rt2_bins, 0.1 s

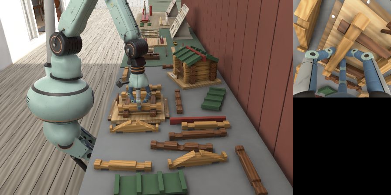R 195 -377 62, -2 -4 -100, 42 91 -4, 26, tips 0 -27 146, 13 11 145, -15 11 144. Base. Camera -182 -1366 604, 35 83 -43, 91 -40 -5

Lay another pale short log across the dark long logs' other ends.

0 128 128 126 128 128 128 236 128 128 128 128 128 128 128 128 128 128 128 128
